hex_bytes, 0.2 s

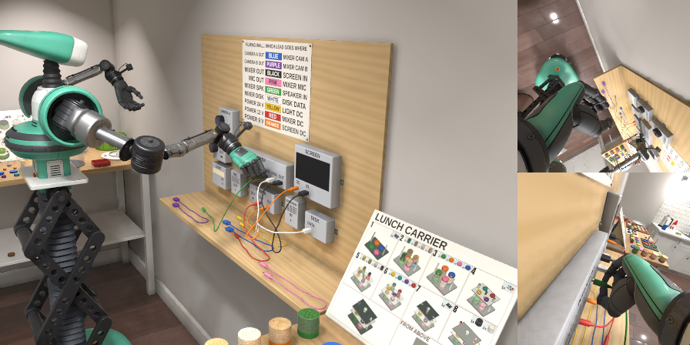R 13 520 1725, 45 89 3, 46 -20 -86, 0, tips 16 36 106, 19 56 108, 7 45 62, -10 43 56, -22 42 51. L -509 328 2258, 78 21 -59, 5 -96 -27, 20, tips 15 -29 124, 21 -64 125, 4 -65 125, -12 -65 122, -28 -67 109. Base. Camera 737, 0 28 96, 100 -1 0

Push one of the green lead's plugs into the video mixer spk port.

8257F881B7F27FF80BFF9800800800800800800800800800800800800800800800800800800800800800C9E800800800800800800800800800800800800800800800800800800
